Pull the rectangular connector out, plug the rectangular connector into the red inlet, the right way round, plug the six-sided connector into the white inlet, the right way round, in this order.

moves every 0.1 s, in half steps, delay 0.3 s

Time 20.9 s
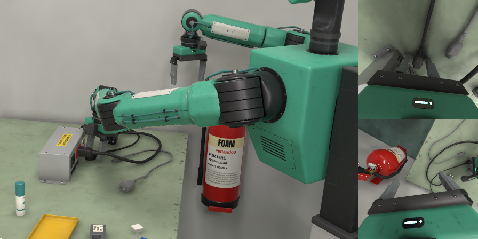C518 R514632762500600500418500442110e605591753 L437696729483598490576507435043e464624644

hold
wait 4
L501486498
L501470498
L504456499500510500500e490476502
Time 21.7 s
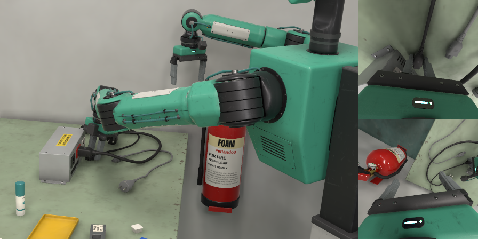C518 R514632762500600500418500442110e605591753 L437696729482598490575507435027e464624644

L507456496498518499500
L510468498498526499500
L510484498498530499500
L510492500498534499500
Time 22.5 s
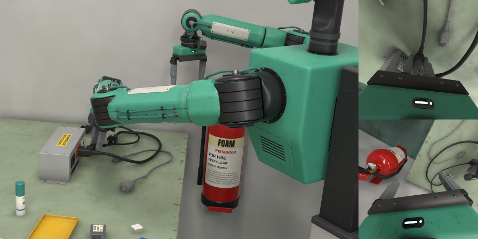C518 R513632762500600500418500442110e605591753 L439687729481598493553504415027e459619640

L510492498498532499500
L510492500497534497500
L510492500498534499500
L510492500498534499500e499492502
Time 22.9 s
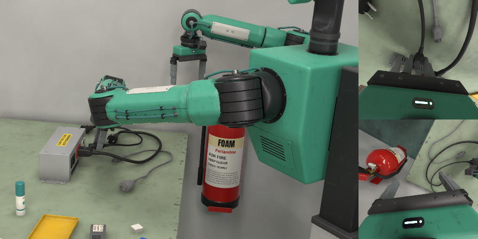C518 R513632762500600500418500442110e605591753 L440686729480598496532502405027e458619638

L508492498498532499500e499492502
L500492498498528499500e499490504
L491496498498522499500e502494508
L487496499e505498511
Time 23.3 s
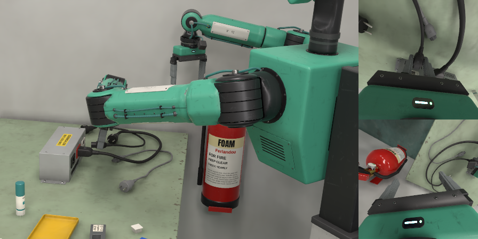C518 R513632762500600500418500442110e605591753 L442685729481598499508500400027e456617637

L487496499500504500500e506502509
L492496500
L496498499
L500498498
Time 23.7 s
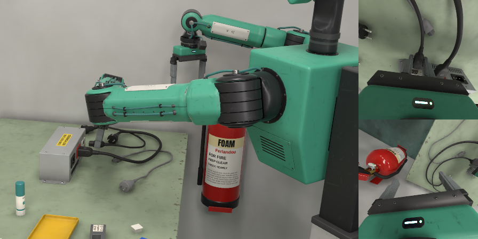C518 R513632762500600500418500442110e605591753 L440684729482598499499499400027e456616637

hold
hold
hold
hold
hold
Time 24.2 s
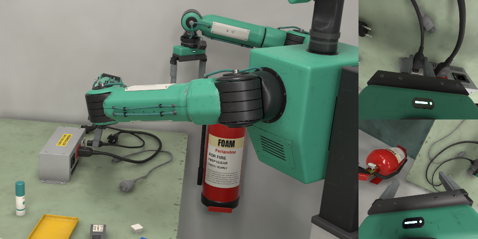C518 R513632762500600500418500442110e605590753 L438684729481598499498499400027e456616637

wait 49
L494496500500502498500
L487496499501504498500
L485496500
L487498499
L489496499
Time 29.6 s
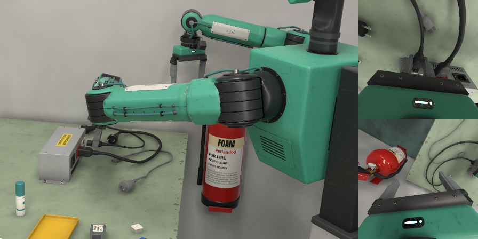C518 R513632762500600500418500442110e605590753 L437684729482598499498499400027e456616637

L491496498
L493496498
hold
hold
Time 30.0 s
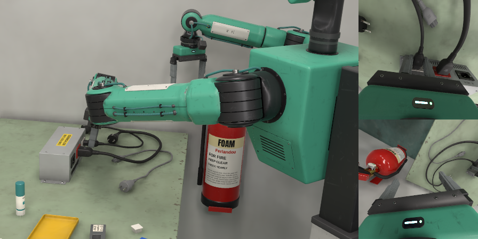C518 R514632762500600500418500442110e605591753 L435684730483599500497500400027e456616637

L500498498500502502500
L506500499
L502500500500502502500
L496498499
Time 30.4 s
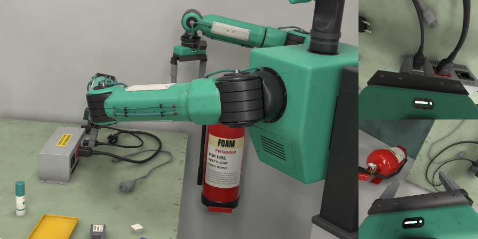C518 R514632762500600500418500442110e605590753 L435684730483599500496500400027e456616637

L491498498
L489498499
L489498499
hold
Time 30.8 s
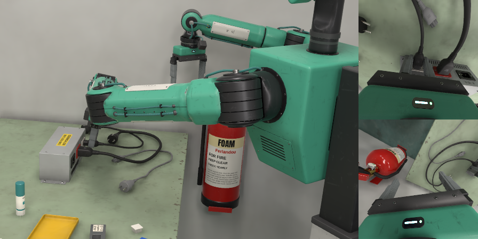C518 R514632762500600500418500442110e605591753 L435685730483599501495500400027e457616637

hold
L495496497
hold
L489496499
L483496498
L477496498
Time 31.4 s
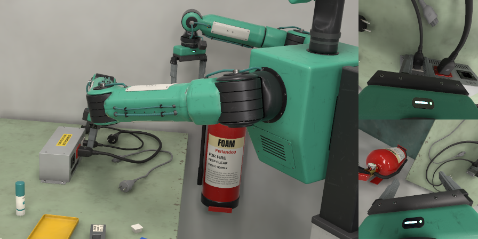C518 R514632762500600500418500442110e605591753 L434685730483599501496500400026e457616637

L471496499
L469496499501500504500
L467498500
L467498500
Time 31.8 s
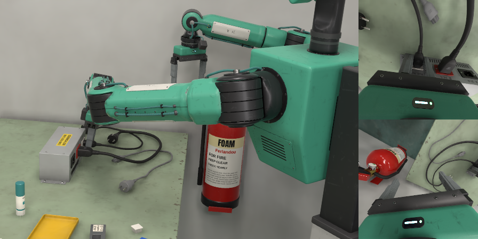C518 R514632762500600500418500442110e605591753 L433685730485599500495499400026e457616639

L465498500
L469498499
R498500499
hold
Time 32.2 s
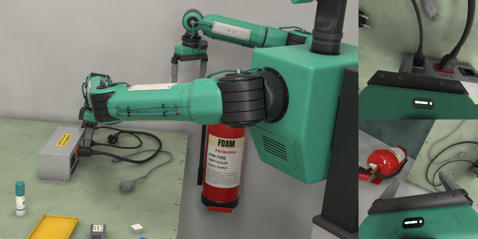C518 R514632762500600500418500442110e605591753 L431684730485599500495499400026e458616639

hold
hold
L479500499
L489500499
L495500497
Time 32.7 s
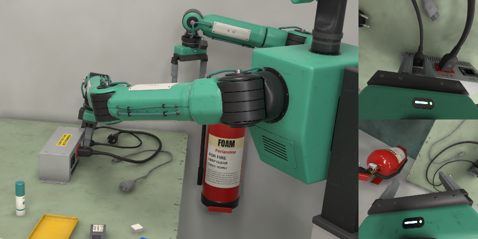C518 R514632762500600500418500442110e605591753 L431684730486599500495499400026e458616640

L501500498501500506500
L503500497
R501496498 L505500497
hold
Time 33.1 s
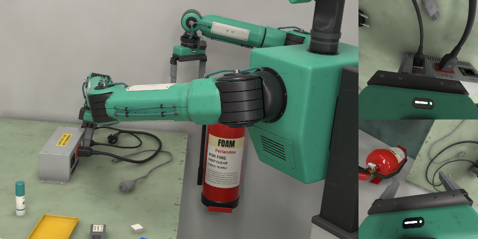C518 R513632762500600500418500442110e605591753 L431684730483599500495500400026e457616638

R503498497 L508500498
hold
hold
L507500496500500500516
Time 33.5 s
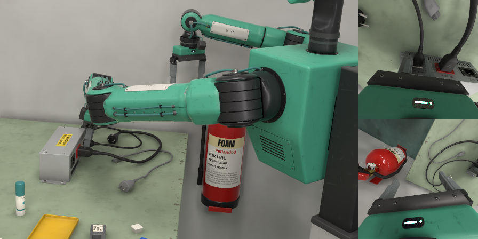C518 R513632762500600500418500442110e605590753 L431684730482598501495500400026e457616638

hold
hold
L502496500
L502494500
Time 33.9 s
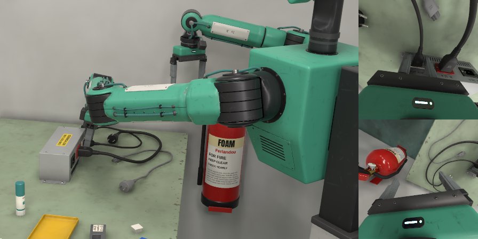C518 R514632762500600500418500442110e605591753 L432685730482598501495500400042e457617637

L502482500
L501466498
L503446497e495474503
L503430497500500500507e493466504
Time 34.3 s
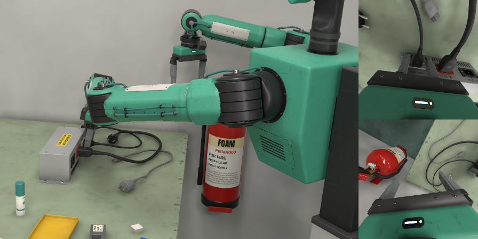C518 R513632762500600500418500442110e605591753 L432684730482598501495500400042e457616638

L507418494e491464498
L513414486500500500515e488466493
L517416477e485468481
L520422472500500500506e484470479
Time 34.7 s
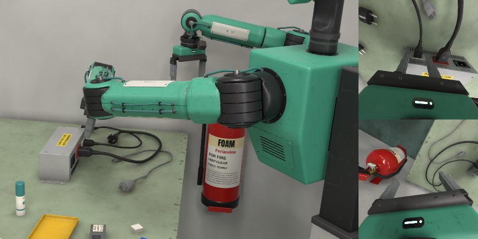C518 R513632762500600500418500442110e605591753 L432673730482598501495500400049e455611636

L517438477
L515458484
L510478491
L505488495
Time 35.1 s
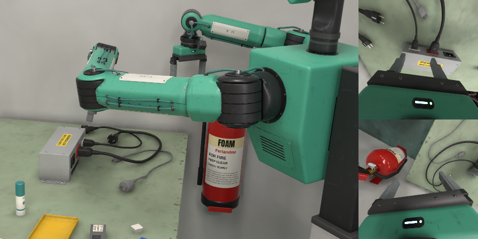C518 R513632762500600500418500442110e605591753 L435655725481598501495500400069e450603630

L503494497
hold
hold
hold
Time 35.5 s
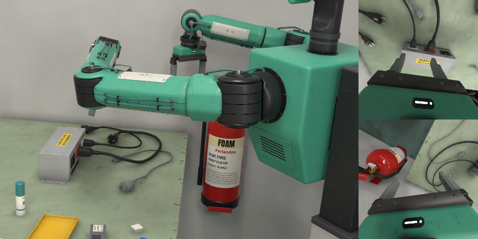C518 R513632762500600500418500442110e605591753 L436652724482598501495500400069e449602629

hold
hold
hold
hold
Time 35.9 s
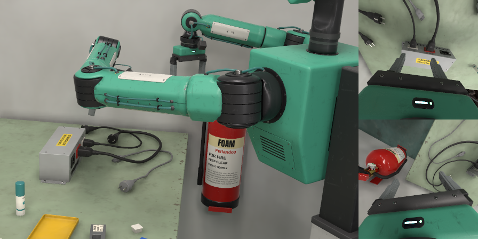C518 R513632762500600500418500442110e605591753 L436652724482598501495500400069e449602629

hold
hold
hold
hold
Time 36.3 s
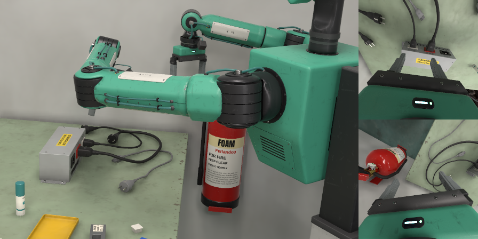C518 R513632762500600500418500442110e605591753 L436652724482598501495500400069e449602629

done
